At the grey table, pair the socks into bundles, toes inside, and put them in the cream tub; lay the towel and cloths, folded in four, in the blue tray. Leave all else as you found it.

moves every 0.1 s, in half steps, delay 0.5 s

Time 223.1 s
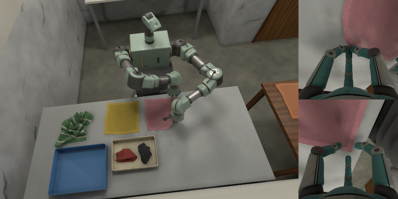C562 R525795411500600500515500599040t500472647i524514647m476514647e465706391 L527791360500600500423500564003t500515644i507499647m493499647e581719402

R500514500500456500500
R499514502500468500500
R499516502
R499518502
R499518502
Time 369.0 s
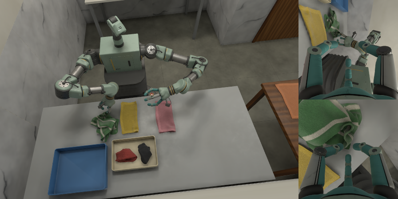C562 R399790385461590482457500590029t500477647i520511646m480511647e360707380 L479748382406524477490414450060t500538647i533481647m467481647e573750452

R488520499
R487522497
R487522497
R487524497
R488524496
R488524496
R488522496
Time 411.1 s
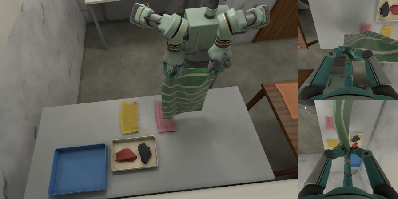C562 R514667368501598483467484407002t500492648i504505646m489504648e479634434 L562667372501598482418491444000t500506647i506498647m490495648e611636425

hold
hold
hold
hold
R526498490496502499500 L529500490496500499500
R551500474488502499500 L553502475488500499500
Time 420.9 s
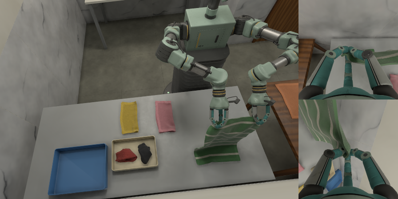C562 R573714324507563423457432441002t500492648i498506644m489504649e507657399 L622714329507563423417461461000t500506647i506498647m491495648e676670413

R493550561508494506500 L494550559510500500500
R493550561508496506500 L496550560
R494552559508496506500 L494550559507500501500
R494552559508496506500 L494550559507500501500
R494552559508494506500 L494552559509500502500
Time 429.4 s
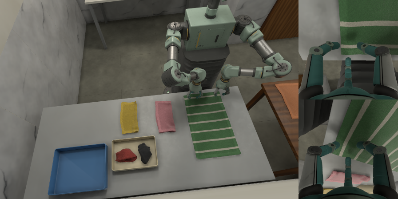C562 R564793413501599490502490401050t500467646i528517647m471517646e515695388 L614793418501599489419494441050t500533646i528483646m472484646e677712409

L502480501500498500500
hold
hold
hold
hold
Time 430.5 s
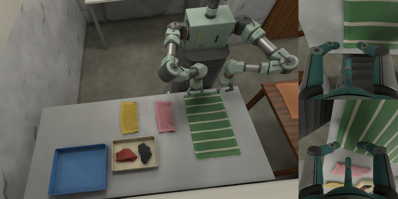C562 R563782412501600491494491401052t500466646i529517647m470517646e511686390 L615782417500600491421495440052t500535646i529483646m471483646e680704410

R486486456501552498500 L511488460503490500500e512490507
R488488457504552498500 L511488460502490501500e509494507
R487490459504550498500 L511488460502490501500e508494506
R487492459502550497500 L511490460504490501500
R487492459501550498500 L511492460504490501500
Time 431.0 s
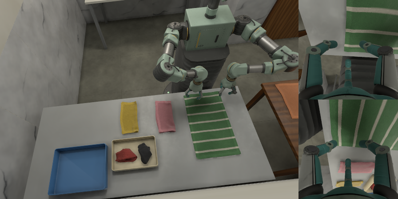C562 R560779403499600494460494409063t500460646i534520647m465520646e502686391 L618779409501600494425496434064t500540646i534480646m466480646e684700412

R489492459501552498500 L511494460504490501500
R491492460504552498500 L510494462502490501500
R490494461504552498500 L510494462502490501500
R490496461504550498500 L509494463502490501500
R490496461501550498500 L509494463503490500500
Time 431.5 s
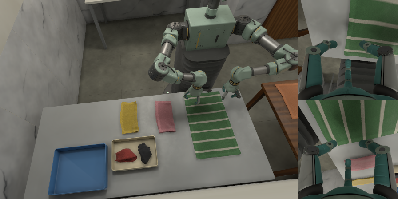C562 R558778396499600496434496425063t500460646i534520647m465520646e496687393 L620778401500600496429498430064t500540646i534480646m466480646e686699413

R491498463501550498500 L509496463503490500500
R491496463501552498500 L509498463503490500500
R493498464501552498500 L509498466503490500500
R493498464501550498500 L509500466502490501500
R493502464500550500500 L508500468500490500500
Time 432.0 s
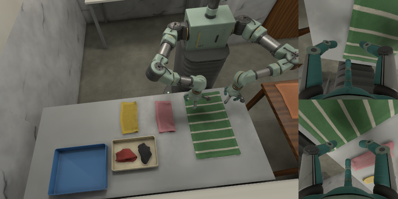C562 R556777387499600499412498453063t500460646i534520647m465520646e493690394 L621777394500600498434499425064t500540646i534480646m466480646e686698414

R494502465500550500500 L506502467500490500500
R494504465500550500500 L507504465500490500500
R493506467498550499500 L509506466500490500500
R493508467498550499500 L508508468500490500500
R493510467498550499500 L506510469500490500500
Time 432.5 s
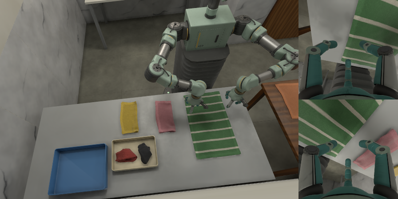C562 R555777380500600500401500485063t500460646i534520647m465520646e491692394 L623777386500600500439500421064t500540646i534480646m466480646e685698413

R493512467500550500500 L506512469498490499500
R495514468499548502500 L506514469498490499500
R495514468499548502500 L506516469498490499500
R498516468499548502500 L506516469499490502500
R496518469500550500500 L506516469499490502500
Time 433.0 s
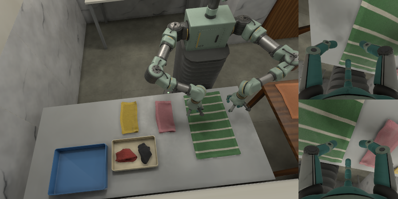C562 R554779373500600500402500519063t500460646i534520647m465520646e491695394 L625779379500600501445500417064t500540646i534480646m466480646e684700412

R496520469500550500500 L506518469499490502500
R496520469498550499500 L505520471500490500500
R498520470498550499500 L505522471500490500500
R497522472498550499500 L505522471500490500500
R498522473500548500500 L505522474498492499500
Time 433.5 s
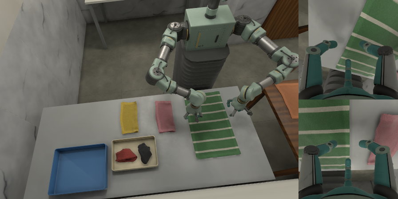C562 R553782366499600500414499550063t500460646i534520647m465520646e493699394 L626782373500600500451500413064t500540646i534480646m466480646e682702411

R498516480500534500500 L504516482498494499500
R500506490500520500500
hold
L500498500
hold
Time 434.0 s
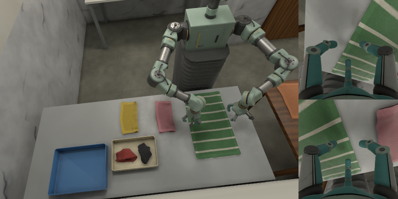C562 R552787360500600500435500576063t500460646i534520647m465520646e495705393 L627787366499600500457500410064t500540646i534480646m466480646e679706409

hold
R499498502
hold
R499508502 L498506503
R499524502 L493524505500498500500
R498538499499498502500 L492538507
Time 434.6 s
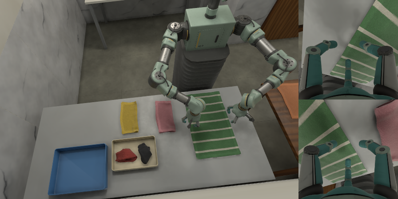C562 R552788358500600500442500582063t500460646i534520647m465520646e495706393 L627788365500600500458500409064t500540646i534480646m466480646e678707409

R498546499 L491546505
R500546497 L493546505500498500500
R500542500500498500500 L493542505
R499536502 L496536505500498500500
R499530502 L496530505
R499526502 L498526503
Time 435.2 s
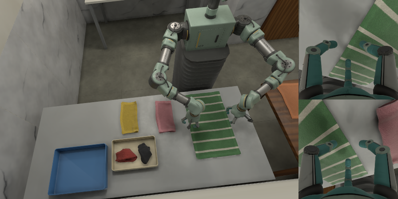C562 R552793358499600500442500581063t500460646i534520647m465520646e496709393 L626793365500600500459500409064t500540646i534480646m466480646e677710409

R499522502 L499524502
R500520503 L499520502
R500516503 L500516503
R500512503 L500510503
L500506503m500500501
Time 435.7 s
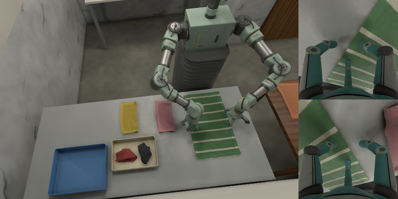C562 R552801357499600500441499581063t500460646i534520647m465520646e498714393 L625801366500600500460500409064t500540646i534480646m466480646e675715408

Rm500500501
Lm499500501
Lt500500501
Rm500501501
Lm499501501
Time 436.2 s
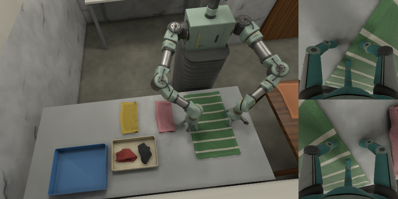C562 R552804357500600500441500581063t500460646i534520647m465520646e499716393 L625803366500600500460500409063t500540646i534480646m466480646e674717409

Rt500504500i495497500m504498500 Lt500495500i496502500m503503501
R500502503 L500506503
R502502504t500504500m504497500 L498506503t500495500i496502500m504503500
R503502502t500504500i495497500m504497500 Lt500495500i496502500m504503500
Rt500504500i496497500m504497500 L498506503t500495500i496502500m504503500
R503502502t500504500i495497500m504497500 L498506503t500495500i496502500
R503502502t500504500i495497500m504497500 L498506503t500495500i496503500m503503500
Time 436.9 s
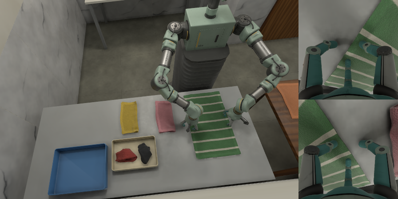C562 R552804357500600500441500581058t500463646i531518647m467519646e499716393 L625803365499600500460499409059t500537647i532481646m467480646e674717409

Rt500504500i495498500m504497500 L498506503t500495500i496503500m503503500
R503502502t500504500i495498500 L498506503t500495500
R502502504t500504500i495497500m503498500 L496506505t500495500i496502500m503503500
R503502505t500504501i496497500m503498501 L496506505t500495500i496502500
R503502505t500504501i495497500m503498501 L495506503t500496500i496502500m502503501
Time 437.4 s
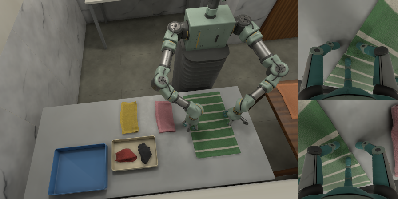C562 R553804357500600500441500581046t500468646i525514647m472517646e499716393 L624803365499600500460499409047t500531647i527484646m471482646e674717408

R505502504t500504500i495497500m503497500 Lt500496500i496502500m502503501
Rt500506500i495497500m504497500 L495506503t500496500i496502500m502503501
R503504502t500506500i495497500m504497500 Lt500496500i496502500m502503500
R503502502t500505500i495497500 Lt500496500i496502500m503503500
R503502505t500505500i495497500m504497500 L498506503t500497501i496502500m502503501
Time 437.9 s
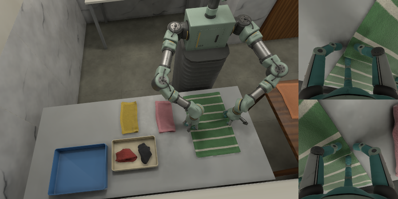C562 R554804357500600500441500581034t500474647i518510647m477514647e500716393 L624804365499600500460499409035t500524646i521488646m475485646e673717408

R503502505t500505500i495497500 L498504503t500497501i496503500m502502501
R503502505t500505500i495497499m504497500 L496504502t500497501i496503500m502502501
R505504504t500505500i494497499 L495506503t500496500i496503500m503503500
Rt500505500i494497499m504497500 Lt500496500i496502500
R505504504t500505500m504497500 L496506505t500496500i495503500m502503501
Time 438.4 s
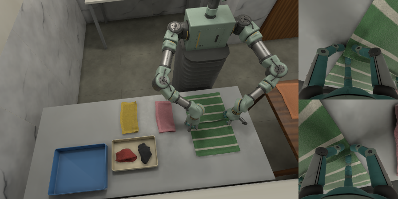C562 R555804357500600500441500581020t500481647i511506647m482511646e501716393 L623804365499600500460500409024t500518646i516490646m480487646e672717408

Rt500505500i494497499m504497500 Lt500496501i495503500m502503501
R503504505t500505500i493497499m505497500 L496506505t500501501i495503500m502503501
R502504504t500505500m505497500 L498506503t500502500i494504499m503503500
Rt500506499m501499499 Li493505498m504504500
Rt500507499i496498498 Li492505498
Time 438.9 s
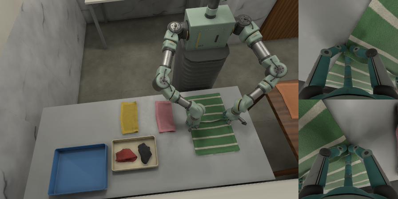C562 R555804357500600500441500581008t500488647i507503648m485509647e501716393 L622803365499600500460499409013t500512646i511493647m484489646e672717407

Rt500506497i490495494m507495496 Li497502498m503504500
Rt500513492i480489486m518489490 Lt500495498i490505494m505504497
Rt500520487i472483477m527484483 Lt500487494i481511487m515510491
Rt500522485i469482473m529483479 Lt500480489i472516478m523514483
Rm528483480 Lt500479488i471516476m524515482
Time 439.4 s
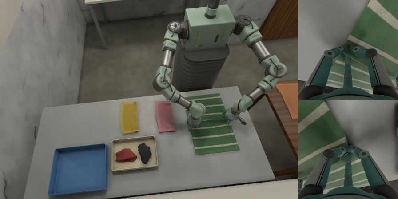C562 R556803357500600500441500581003t500493648i505503649m486509647e502716393 L621803365500600500460500409008t500513646i508496649m488492647e671717407

hold
Rt500521486
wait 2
R499500504 L502500504
R499494504 L502496504
R499490504 L502492504
R499484504 L500486503
R499480502 L500480503
R499476502 L500476503
R500472503 L500472503t500482489
R500470503 L500472503
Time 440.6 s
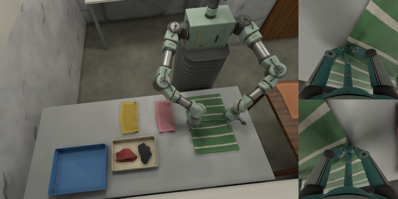C562 R556803358500600500441500581000t500494646i504503649m489507647e502716393 L621803365500600500459500409004t500510645i507496648m490492646e671717407

R500470503 L500470503
R500470503 L499468502
R500468503 L499466502
R500466503 L500466503
R499462502498500499500 L500462503497500500500
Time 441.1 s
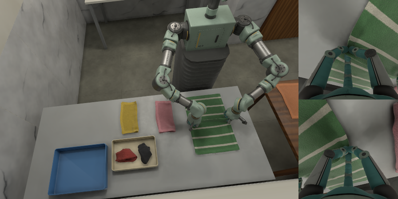C562 R556799358499600500441500581000t500494646i504503649m489507647e501713392 L621799365500600500460500409004t500510645i507496648m490492645e672714407

R499460502496500499500 L499460502496500499500
R500454500493500499500 L500454500494500501500
R499450502493500499500 L500450500493500499500
R500444500493500499500 L501442498493500499500
R500438500493500499500 L501440498493500499500
